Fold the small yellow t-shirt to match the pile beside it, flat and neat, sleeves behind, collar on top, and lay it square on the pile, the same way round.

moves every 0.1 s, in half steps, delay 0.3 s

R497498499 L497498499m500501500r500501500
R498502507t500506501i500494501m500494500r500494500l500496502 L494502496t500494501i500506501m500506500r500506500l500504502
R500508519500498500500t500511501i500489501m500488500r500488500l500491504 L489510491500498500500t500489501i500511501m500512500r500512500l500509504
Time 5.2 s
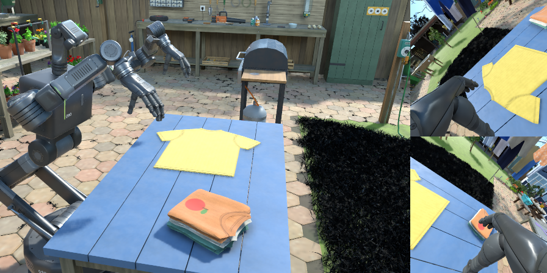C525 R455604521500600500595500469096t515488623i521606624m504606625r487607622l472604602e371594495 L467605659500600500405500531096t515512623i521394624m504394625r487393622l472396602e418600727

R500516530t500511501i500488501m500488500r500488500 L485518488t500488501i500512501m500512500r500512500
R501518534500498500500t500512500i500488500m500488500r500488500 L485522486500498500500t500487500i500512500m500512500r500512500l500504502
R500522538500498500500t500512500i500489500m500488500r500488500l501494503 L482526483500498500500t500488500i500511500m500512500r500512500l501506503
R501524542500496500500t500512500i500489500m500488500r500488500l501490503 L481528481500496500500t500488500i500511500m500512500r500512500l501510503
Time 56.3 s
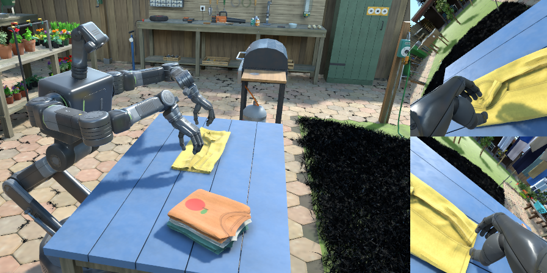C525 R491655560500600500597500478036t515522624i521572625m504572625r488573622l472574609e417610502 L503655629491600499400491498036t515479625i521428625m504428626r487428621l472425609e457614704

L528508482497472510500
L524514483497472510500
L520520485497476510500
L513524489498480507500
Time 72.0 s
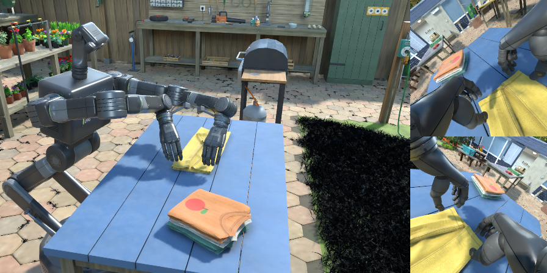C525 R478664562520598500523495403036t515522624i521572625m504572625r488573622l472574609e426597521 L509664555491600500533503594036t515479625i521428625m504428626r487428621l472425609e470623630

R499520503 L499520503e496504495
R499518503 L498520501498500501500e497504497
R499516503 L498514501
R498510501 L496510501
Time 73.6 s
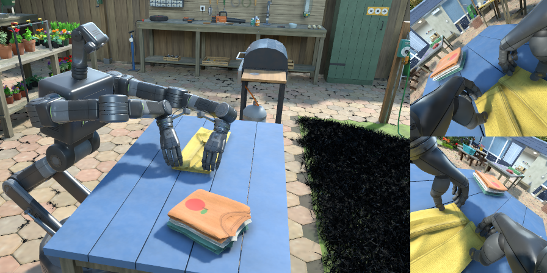C525 R478671562520598500523495403036t515522624i521572625m504572625r488573622l472574609e427601522 L509671555490600499533504594036t515479625i521428625m504428626r487428621l472425609e470625631

R497504499 L496504499
R497504499 L496504501
L496504499
R500502500 L496504501
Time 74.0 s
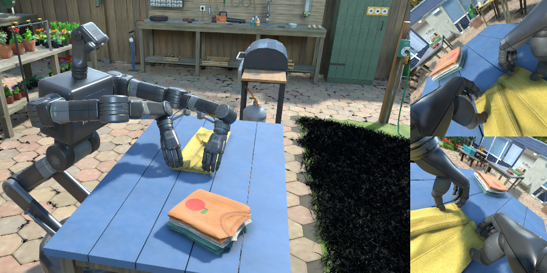C525 R479672562519598499524495403036t515522624i521572625m504572625r488572622l472574609e427601523 L509672555490600499533504594036t515479625i521428625m504428626r487428621l472425609e470626631

L496504501
R498504501m500500501
Lt501500500
Rt499500500 L497504499
Lm500499500
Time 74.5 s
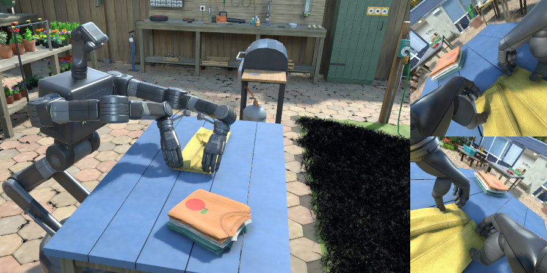C525 R479673562520598499523495403035t515522624i521572625m504572625r488572622l472574609e428602523 L509673555491600499533504594035t514479624i521428625m504428625r487428621l472425609e470626631

L496504501
Lt501499500
hold
Rt500505500i500495500m500495500r500495500l500496500 Lt501495500i500505500m500505500r500504500l501506500
R497504503 L499504504t500495500
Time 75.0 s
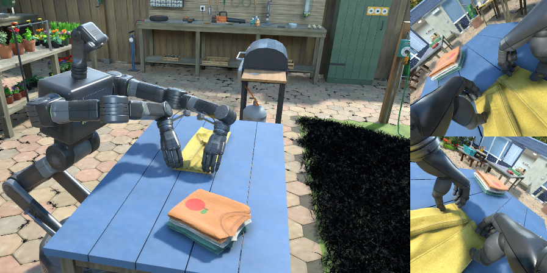C525 R479673562520598499523494403035t515522624i521572625m504572625r488573622l472574609e428602523 L509673555491600499533504594036t515479624i521428625m504428625r487428621l472425609e470626630

R496504508i500495500m500495500r500495500l500495500 L501504508t500495500i500505500m500505500r500504500
R497504510t500504500i500495500m500495500r500495500l500495500 L501504508t500495500i500505500m500505500r500504500l500505500
R497504510t500504500i500495500r500495500l500495500 L499504509t500496500i500505500m500505500r500504500l500505500
R494504508t500504500i500495500m500495500r500495500l500494500 L499504509t500496500i500505500m500505500r500504500l500505500
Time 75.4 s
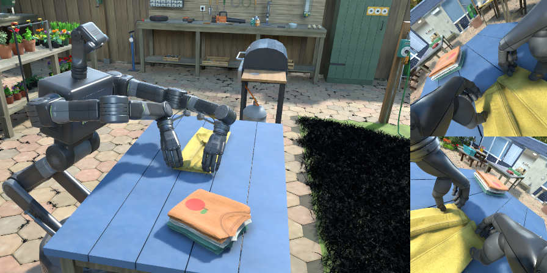C525 R479673562520598499523494403029t515524624i521569625m504569625r488569622l472571609e428602523 L509673555491600499533504594030t515476624i521431625m504431625r487431621l473430609e470626631

R494504508t500504500i500495500m500496500r500495500l500494500 L501506510t500495500i500506500m500505500r500504500l500505500
R495504510t500504500i500495500m500496500r500495500l500494500 L501506510i500506500m500505500r500504500l500505500
R495504510t500503500i500495500m500496501r500495500l501494500 L501504510t500496500i500506500m500505500r500504500l500505500
R497504510t500503500i500494500m500496501r500495500l501494500 L501506510t500496500i500507499m500505500r500504500l500505500
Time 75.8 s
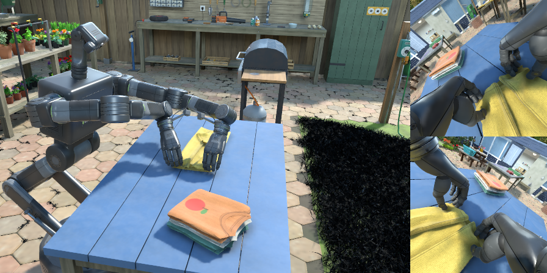C525 R479673564520598499523494403019t515529624i521563625m504564625r488563622l472565609e428602524 L510673556491600499533504594020t515471624i521437626m504437625r487435621l473436609e470627632

R497504510t499503500i500494499m500496500r500494500l500494500 L501506510t500496500i500507499m500505500r500504500l500505500
R496506508502500499500t499504500i500493499m500495500r500494500l500494500 Lt500496500i500507499m500505500r500505500l500505500
R496506506t499504500i500493499r500494499l500494500 L500504506t500495500i500506500m500505500r500505500l500505500
Rt500505500m500496501r500494499l500495500 Lt499495500i500506499m500505500r500505500l500505500
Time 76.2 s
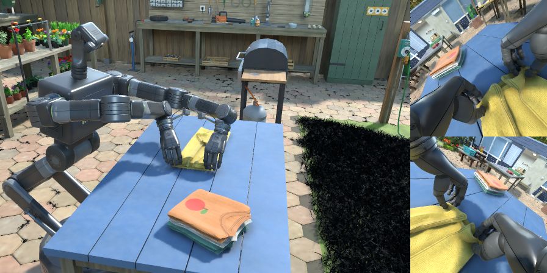C525 R478673565520598499523494403010t516534624i521558626m504560625r488557622l473558610e428602525 L510673558490600499533504594009t515466624i521442626m504442625r487440621l472442609e471627633

R497504503t500506500i499493499m500501501r500494499 Lt499494499i499508498m500506499r500505500l500505500
Rt500504499i499496499m499500500r500497500l500499499 Lt499497499i499505498m500506499r500505500
Rt501519493i498488496m500495498r500498500 Lt500489497i499507498m500503499r500505500
R497506503t503535484i498479491m500490496 Lt502472489i498515494m500507496
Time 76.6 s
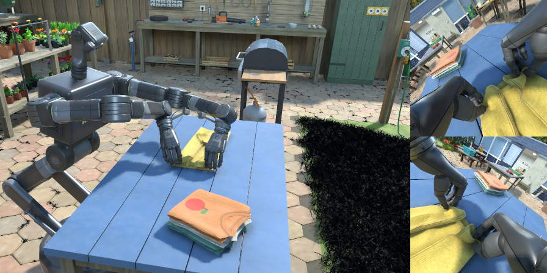C525 R478673566520598499523494403004t515535625i522554626m504556625r487551622l472550610e429602526 L510673558490600499533504594003t516464625i522446627m504446626r487446621l472448609e471627634

Rt506544474i497472486m501487494 Lt505458479i497523489m501510494
Lt506454474i498527487m501512493
hold
Ri497473486 Li497527486
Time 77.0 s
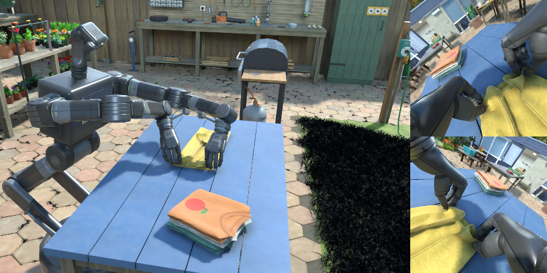C525 R478672566520598499523494403001t515538625i521554627m504555625r487548622l472549609e429602526 L510673559490600499533504594001t515464625i520448626m504449626r487452622l472451609e471627634

Lt506455474i497528486m503512494
R497502503t505543475i496472486m500486494 L498502501
R497494503 L498494501t506455474
R499486504 L499486503
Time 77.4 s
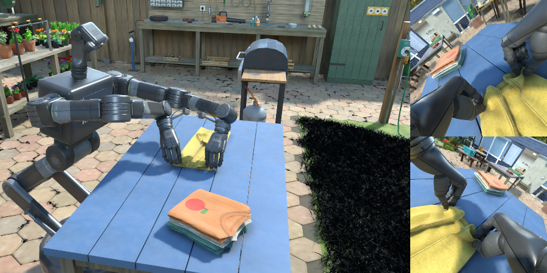C525 R478673566520598499523494403001t516539625i522554627m505555625r487548622l472549609e429602526 L510673559490600499533504594000t516463625i521448626m502450625r487453621l472451609e471627634

R499476504 L499474504m502512493
R499468504501502502500 L499466504
R497462505 L497462505502498499500
R501460508 L498460507
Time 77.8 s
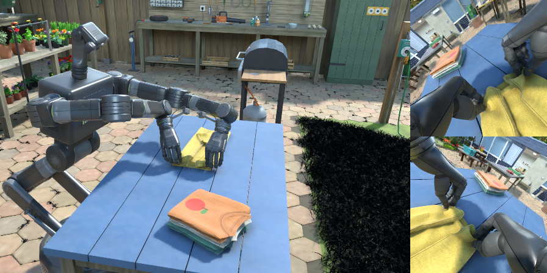C525 R478671566520598499523495403000t516539625i522554627m505555626r487547622l472549609e429601526 L511672559490600499533504594000t516462625i521448626m503450625r487453621l472451609e471627634

R501458510 L499458511
R502458512 L500456513
R501458515 L501456515
R502458518 L502458518
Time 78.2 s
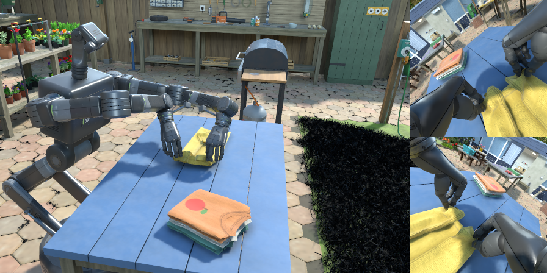C525 R478664568519598500522495403000t516539625i522553627m505555626r487547622l472549609e428598527 L511665560490600500532503595000t516462625i521448626m506450625r487453621l472451609e472623635

R505460520e502496512 L503460520
R503464520e506510511 L503462520
R503466522e507510515 L503466522
R503470522e504498518 L504470524
